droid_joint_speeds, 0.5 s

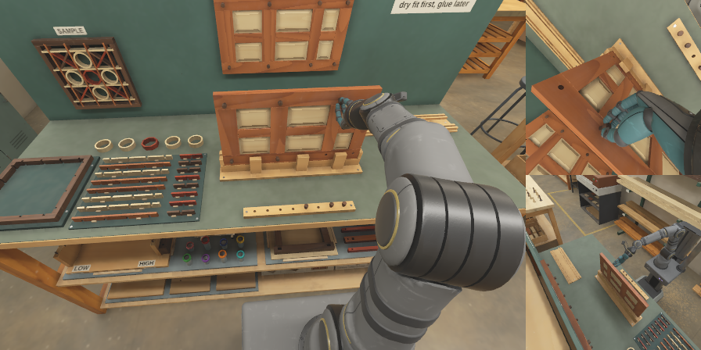R joints 6 5 -13 106 50 23 121, 591 -118 1128, 100 4 5, 5 0 -100, 5, tips 12 29 104, 20 46 105, 5 47 105. Torso joints 523. Base. Head -5 48. Camera 18 152 1493, 67 -6 -74, -9 -100 0

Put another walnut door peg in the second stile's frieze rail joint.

[0.09, 0.11, 0.00, -0.12, 0.34, 0.26, 0.04, 1.00, 0.001, 0.008, -0.002, 0.000, -0.002, -0.001, -0.001, -0.005, -0.002, 0.000, 0.000, 0.000, 0.000, 0.00, 0.00]
